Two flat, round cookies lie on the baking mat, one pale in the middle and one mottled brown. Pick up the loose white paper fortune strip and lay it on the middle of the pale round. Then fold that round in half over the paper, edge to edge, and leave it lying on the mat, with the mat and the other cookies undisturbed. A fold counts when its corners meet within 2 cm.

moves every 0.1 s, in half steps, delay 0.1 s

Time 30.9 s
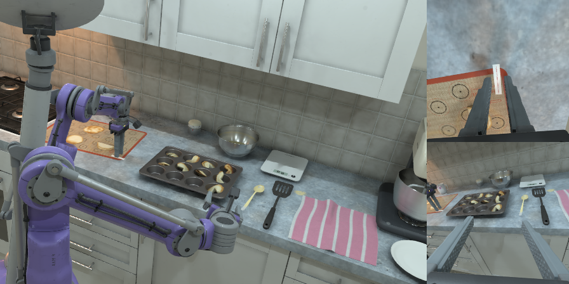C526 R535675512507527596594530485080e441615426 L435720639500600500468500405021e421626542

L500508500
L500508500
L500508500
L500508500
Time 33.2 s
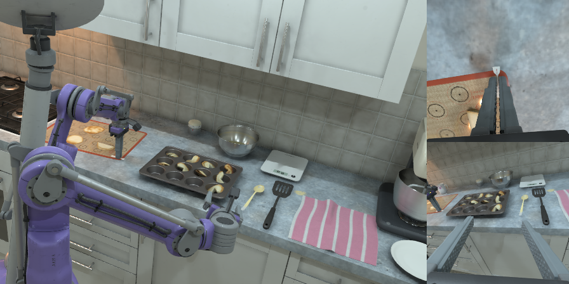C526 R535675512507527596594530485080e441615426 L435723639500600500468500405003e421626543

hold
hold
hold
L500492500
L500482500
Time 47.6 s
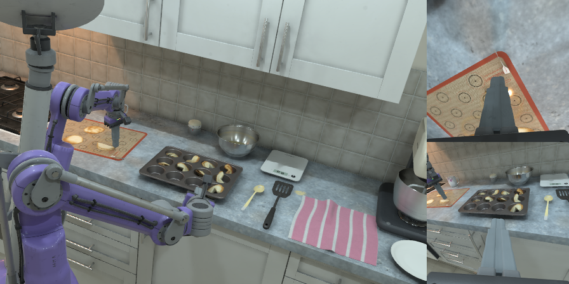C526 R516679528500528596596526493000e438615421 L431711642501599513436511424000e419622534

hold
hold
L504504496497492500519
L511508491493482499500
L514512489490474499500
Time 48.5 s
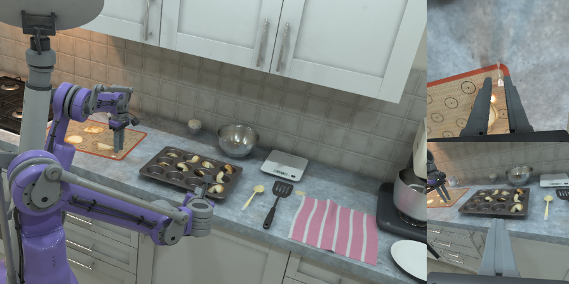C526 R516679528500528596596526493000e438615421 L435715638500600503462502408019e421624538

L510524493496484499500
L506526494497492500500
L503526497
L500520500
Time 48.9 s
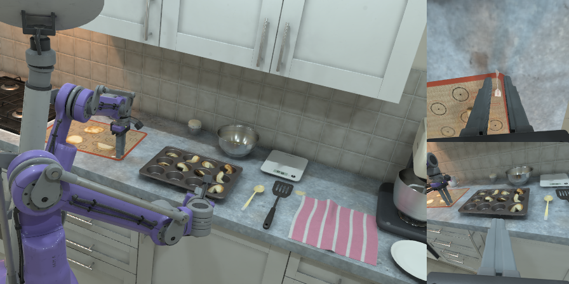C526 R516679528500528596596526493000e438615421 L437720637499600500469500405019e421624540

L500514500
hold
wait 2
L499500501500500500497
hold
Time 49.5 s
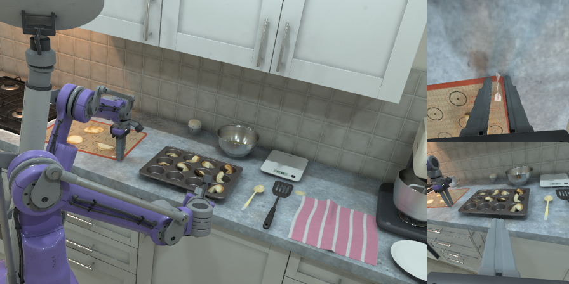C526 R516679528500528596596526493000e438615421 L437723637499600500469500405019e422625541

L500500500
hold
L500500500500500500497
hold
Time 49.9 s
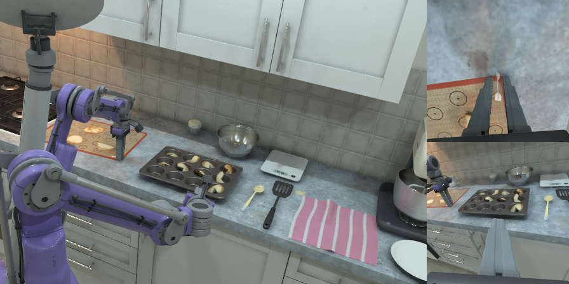C526 R516679528500528596596526493000e438615421 L437723637499600500469500405013e422625541

L500500500500500500497
hold
L500500500500500500497
hold
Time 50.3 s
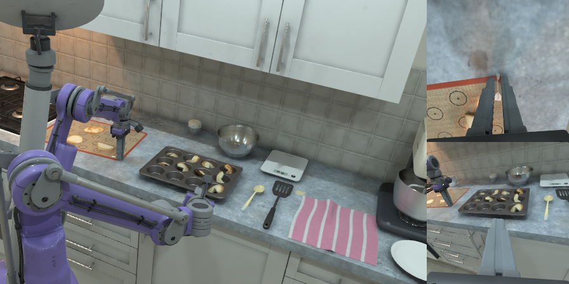C526 R516679528500528596596526493000e438615421 L437723637499600500469500405005e422625541

L500500500500500500497
hold
hold
hold
hold
L500500500500500500507
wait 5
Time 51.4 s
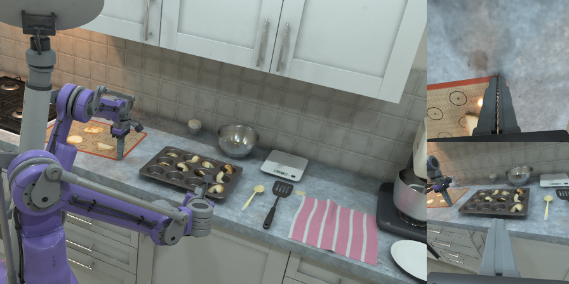C526 R516679528500528596596526493000e438615421 L437722637499600500469500405002e422625541

hold
hold
hold
R486504511500498500500 L499482501501506499500
R469506526500496497500 L497464503504512499500
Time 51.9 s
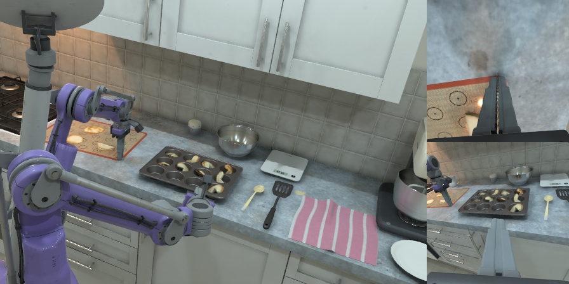C526 R516679528499528596596526493000e438615421 L437722637500600500469500405002e421625541

R454508539499494496500 L493456504508520500500
R445512547499492496500 L487458507513532501500
R438514554499492496500 L483462511516546501500
R433514557499490496500 L480466514517554503500
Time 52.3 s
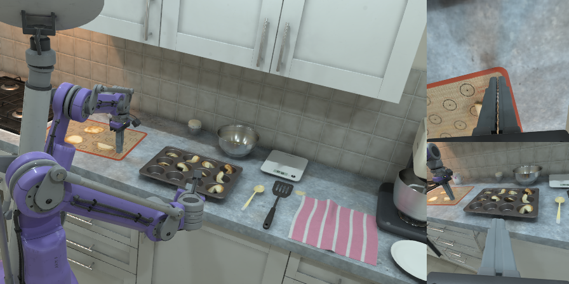C526 R507681536496529596597523497000e439615420 L435714638500600506455505411002e420623536

R433512557499490496500 L475470517520558506500
R433514557499490496500 L470472519520560506500
R433514557499490496500 L468476519518560510500
R433514557499490496500 L468480519519558515500
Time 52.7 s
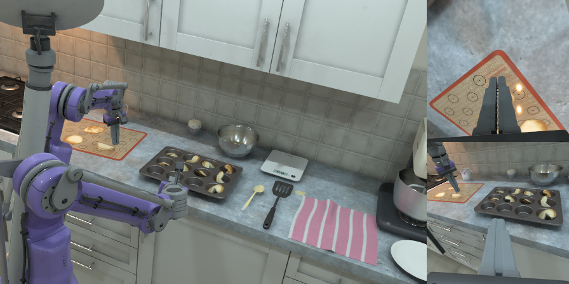C526 R493684549490530595598520503000e444615420 L430707642503598519422514439002e418620530

R433514557499490496500 L466484520520558520500
R433514557499490496500 L466484520520558520500
R433514557499490496500 L463486520517558520500
R433514557499490496500 L463488520517558520500
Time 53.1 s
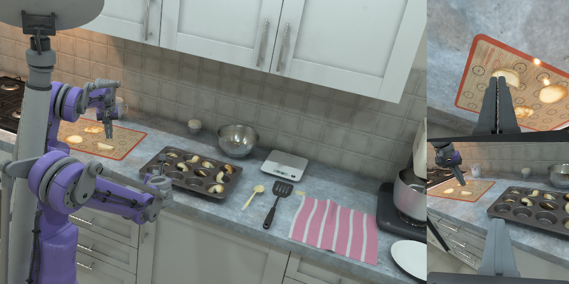C526 R476688563484532593598516511000e450616427 L422703646502594534401507486002e417618525

R433514557499490493500 L463490520514558523500
R433514557499490493500 L459490519510558527500
R433514557499490496500 L459492519506558528500
R433514557499490496500 L459496519504556530500
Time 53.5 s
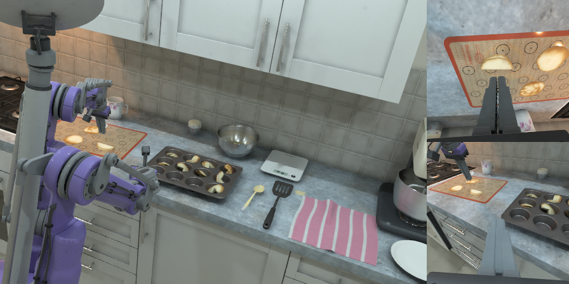C526 R464690574480533592598512517000e453617434 L414701650502591541403492524002e416618524

R434514558499490496500 L458498520503556531500
R433516557499490496500 L459498519503556531500
R433516557499492496500 L459500519500556528500
R433514557499492496500 L461502517497558528500
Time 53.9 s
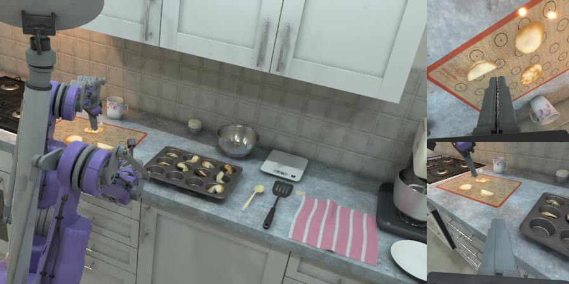C526 R447694589474535590596509525000e454620449 L404700655500590543430469564002e414619529

R433514557499490496500 L459504516496558530500
R434514558499490496500 L459506516495556528500
R434514558499490496500 L459508516492556528500
R433514557497490494500 L462512516493558527500
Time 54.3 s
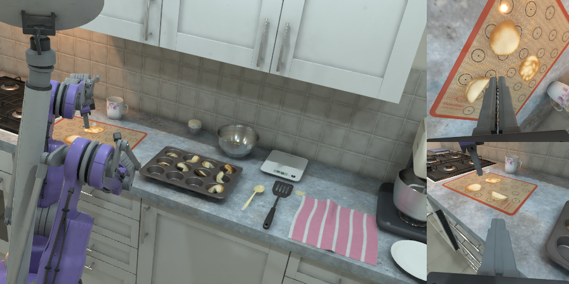C526 R434697600469537588595507531000e453623458 L397701658499591541465461585002e413620533

R433514557497490494500 L465514516499558518500
R434514556499490496500 L466514517504558510500
R434514556499490496500 L469516517510560501500
R434514556499492496500 L472516517511560494500
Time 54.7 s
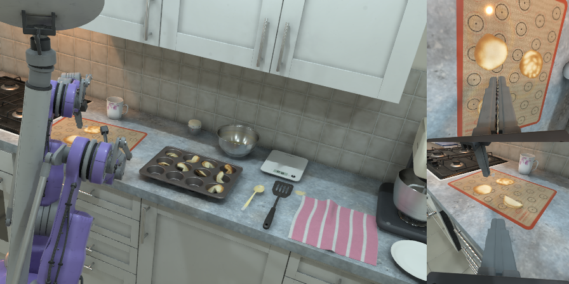C526 R418700614464540584592503538000e448631473 L388704662505591540515460590002e408623540

R435514554499492496500 L476514516510554493500
R442512550501492496500 L480512511508546494500
R454510539500492497500 L487510507507536496500
R465506527 L490508504506526497500
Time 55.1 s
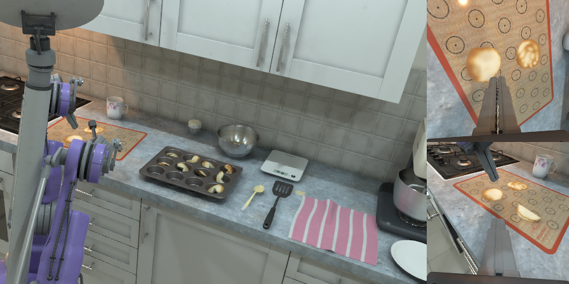C526 R406703625460542582590501543000e444637480 L383707665523588541542453577002e403625545

R482502516499498499500 L494504503504514499500
hold
R501500499
hold
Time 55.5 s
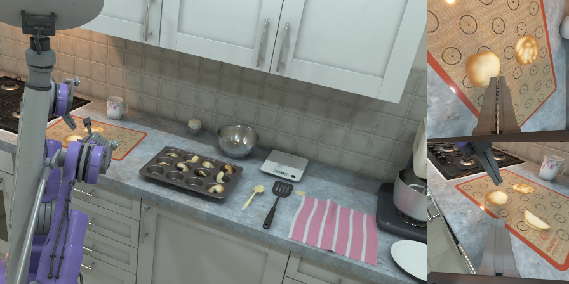C526 R401704629459543581589500545000e442640484 L382708666529586541551450570002e401627548

hold
hold
R496504507 L496508501492500506500
R493508516 L493518504482500513500
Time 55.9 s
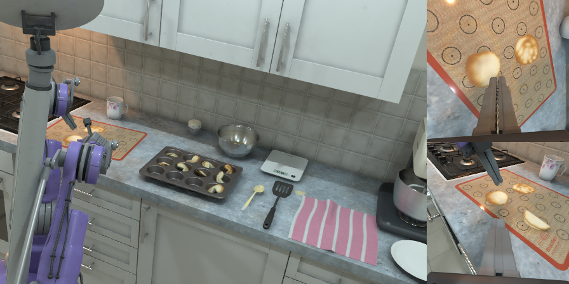C526 R401704629459543581589500545000e442640484 L382708666528588539552452571002e401627549

R487512524 L492524509473500519500
R485516530 L489528509469500523500
R483518534 L489528506468500524500
R482518535 L489526506469500523500
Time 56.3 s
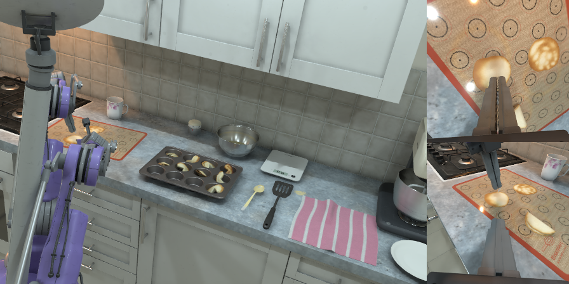C526 R399707634459543581589500545000e440644488 L380713667515596522557473578002e401632555

R482516533 L492528506472500520500
R483514528 L493532504477500514500
R489512523 L496528501485500510500
R492508517 L500522500490500507500
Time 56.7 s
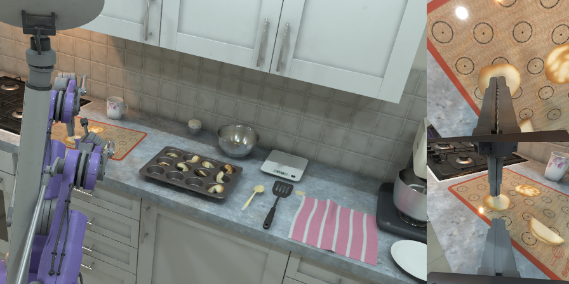C526 R395710641459543580589500545000e438651493 L378719668503600503559496581002e400641566

L500512500
L500504500
R500500500
hold
L500500500500500500522
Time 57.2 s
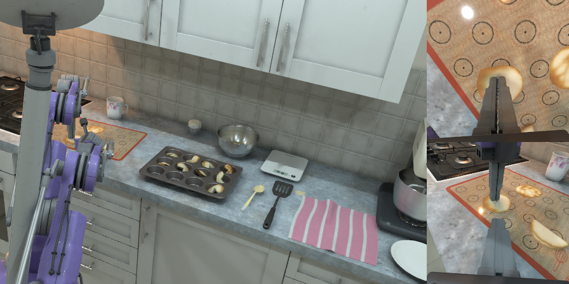C526 R394711642459543581589500545000e437654495 L378722668500600500559500581002e401643568

R497504506
R494506511 L500498500
R490508518 L500484500
R489512523 L503472503
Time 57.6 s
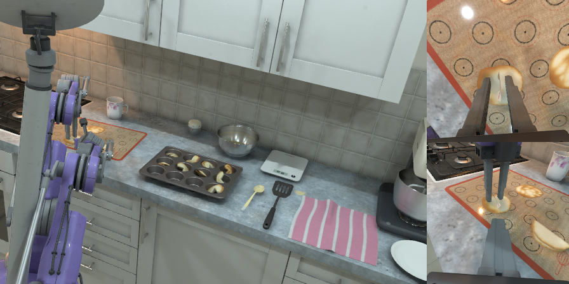C526 R393712644459543581589500545000e436655496 L378721668500600500559500581024e401643568

R487514524 L517476511499500501500
R486514526 L530488521497500503500
R487512527 L536502527497500503500
R487512524 L531514525497500503500
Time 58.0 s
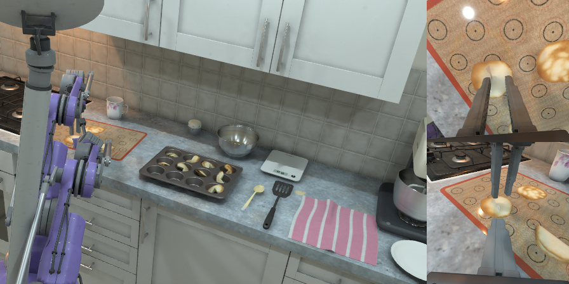C526 R391715650459543581589500545000e434662500 L382717671499600498559502581024e402645570

R489510517 L518522513
R492506511 L507524504
R497502506 L500514500
hold
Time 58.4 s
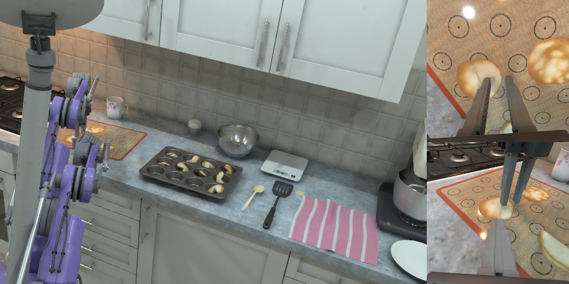C526 R389716653459543581589500545000e432669503 L386721674498600497559503581024e403649573

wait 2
L500502500
L499504499
L499506499
L500506500
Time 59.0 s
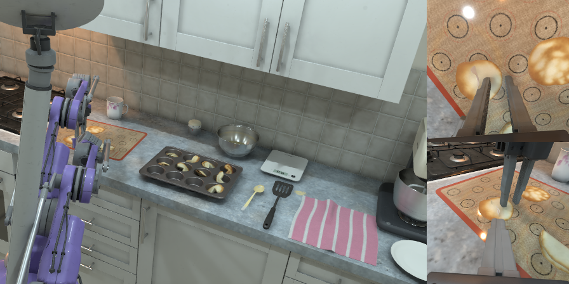C526 R389717653459543581589500545000e432669503 L386722674498600498559503581024e403649573

L500506500
L500506500
hold
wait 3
L499506499499500499497
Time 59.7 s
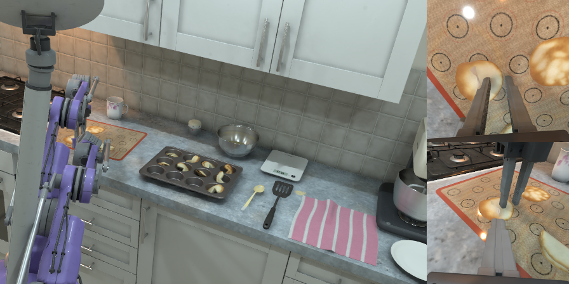C526 R389717653459543581589500545000e432669503 L386722674498600498559503581024e403649573

hold
L497506497501500499500
L496506496504500499500
L497506497506500497497
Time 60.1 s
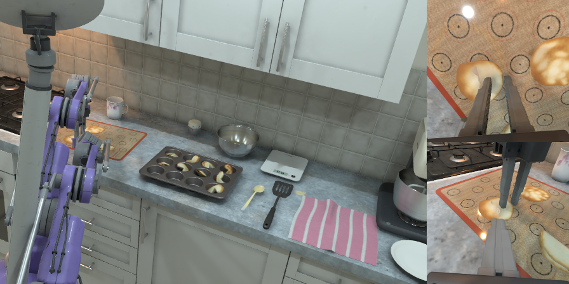C526 R389717653459543581589500545000e432669503 L385722673499600498559502581021e403648572

L497506497506500494500
L497506497506500494497
R499502501 L497506497506500494500
L499506499506500497497
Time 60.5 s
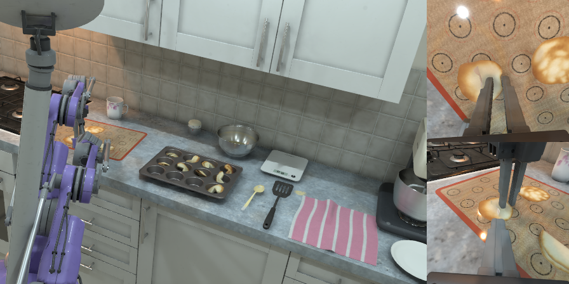C526 R389717653459543581589500545000e432669503 L385722672502600503559496581014e402645569

L497506497503500497500
L497506497503500497497
L497506497
L499506499501500499497
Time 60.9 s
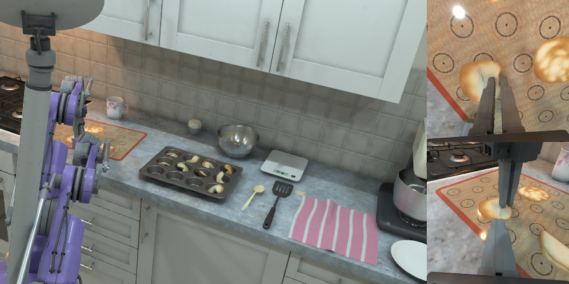C526 R389717653459543581589500545000e432669503 L384722672504600505559494581007e402643568

L499506499
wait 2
L500502500
L501498499500500500496
L508498494
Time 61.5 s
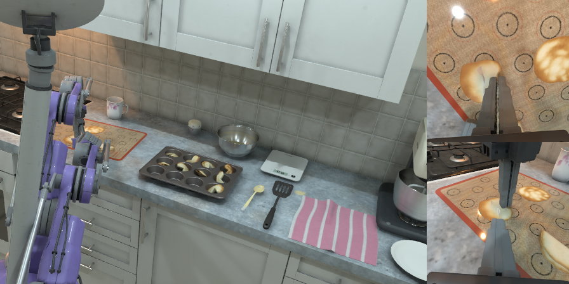C526 R389717653459543581589500545000e432669503 L384722672504600506559493581003e402643568

L515498490
L520498486500500500508
L521500487
R500506503 L520502489
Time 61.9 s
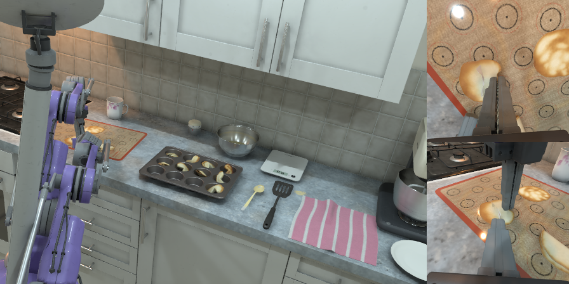C526 R389717653459543581589500545000e432669503 L387722669504600506558493581002e404640565

R497512506 L520500489
R497514506 L515500490
R497514506 L511500491
hold
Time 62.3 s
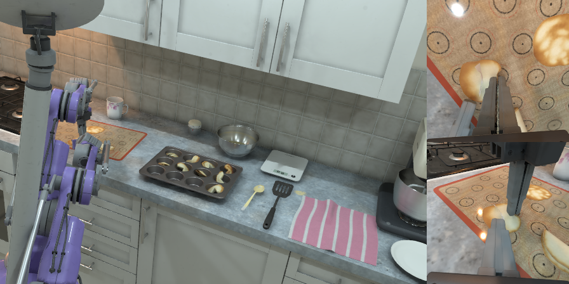C526 R388719654459543581589500545000e432672504 L391722667504600506558493581002e406638563

hold
L500500500
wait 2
R500502500
hold
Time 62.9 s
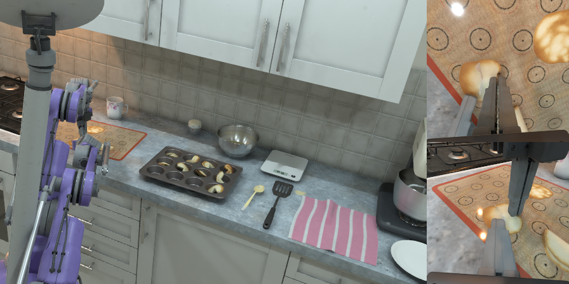C526 R388720655459543581589500545000e432672504 L392722667504600506558493581002e406638563

R500502500
hold
R500502500
hold
R500502500
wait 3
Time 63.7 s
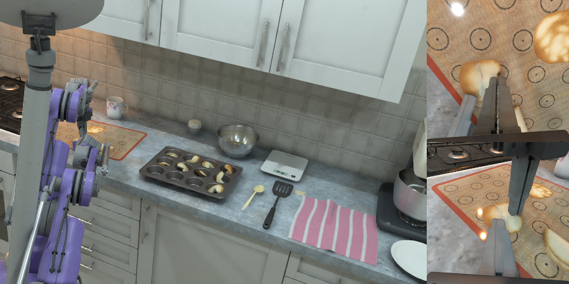C526 R388720655459542581589500545000e432673504 L392722666504600506558493581002e406638563

R500504500
hold
hold
R500502500500500500500
hold
hold
hold
R500504500
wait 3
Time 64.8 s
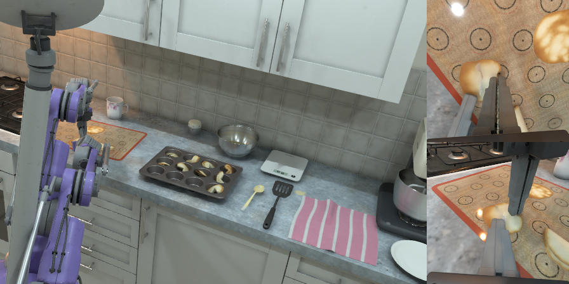C526 R388720655459542581589500545000e432673504 L392722666504600506558493581002e406638563

hold
L500494500
L500488497
L497482494501500499500
L493476490503500497500
L487476485507500496500
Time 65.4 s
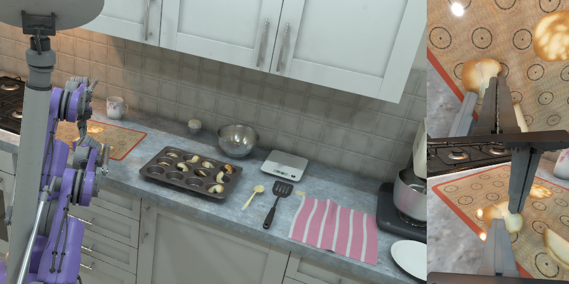C526 R388720655459542581589500545000e432672504 L392719666504600506558493581002e406637562

L484480479511500491500
L484488476518500487500
L481494476522500483500
R503502494 L483502478528500480500
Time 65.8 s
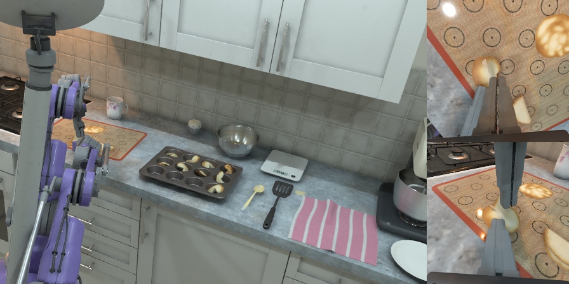C526 R388720655459542581589500545000e432673504 L388715662511598515558482580002e405631554

R506498489 L486506480530500479500
R515486470 L489510483530500479500
R526474450 L490510487530500479500
R538464430 L493510490530500479500
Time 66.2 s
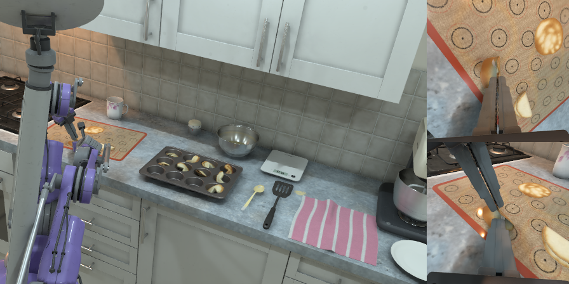C526 R391718650459542581589500545000e435662500 L385717657527589538552454572002e403625544

R542458418 L494510492530500479500
R546454413 L496512493530500479500
R543456419 L497510494528500480500
R525474449 L497506497518500487500
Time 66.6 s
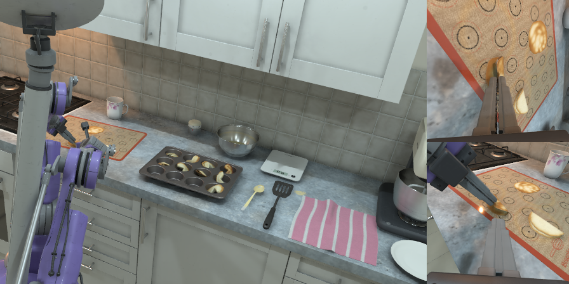C526 R398710634459542581589500545000e440647490 L384719655539575554544434561002e401624543

R508492483
R501500501 L499502501
hold
hold
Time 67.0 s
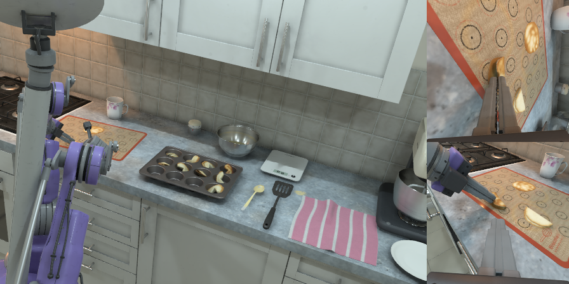C526 R402707628459542581589500545000e442641485 L383719655543568560540427555002e399625544

hold
R508492486 L503496503500500500515
R518482467 L501494504500500500512
R526474450 L497490494
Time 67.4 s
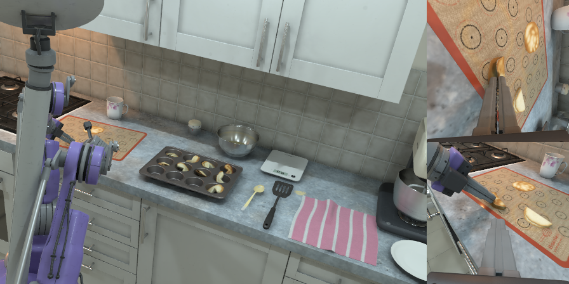C526 R402706627459542581589500545000e442640484 L384719655543568560540427555002e399625544

R531468440 L489488483499500501500
R529468439 L487482482490500507500
R526472445 L491476486482500513500
R521480462 L500478500477500514500
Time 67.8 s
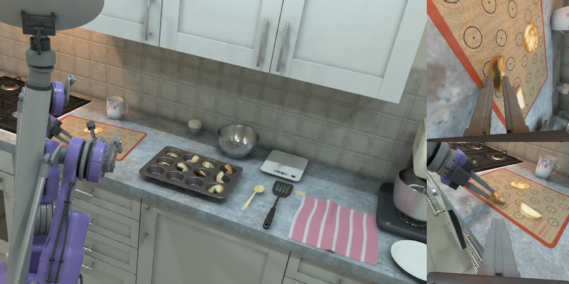C526 R408700615459542581589500545000e446631473 L382716653541571558541429557014e400624541

R514488477 L511482514476500516500
R506494491 L519490527478500517500
L523500534482500516500
R500500500 L519516527486500511500
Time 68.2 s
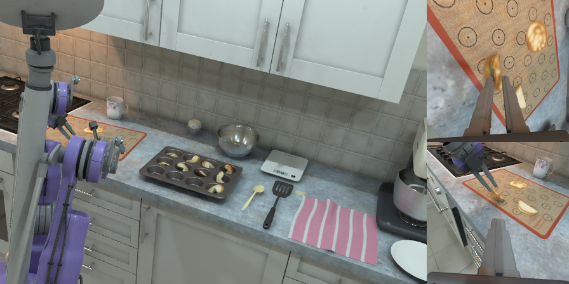C526 R412697609459542581589500545000e448627467 L384712656531585543550447569014e404624542

L510530515489500509500
L501534504493500504500
L499532496494500503500
L497518494
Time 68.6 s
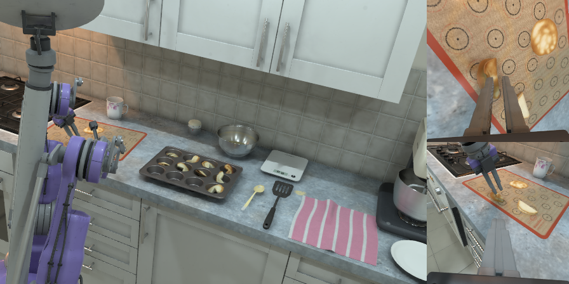C526 R412697609459542581589500545000e448627467 L386717659526589537552455572014e403626546

hold
hold
hold
R500500500500500500540 L499480499500500500531
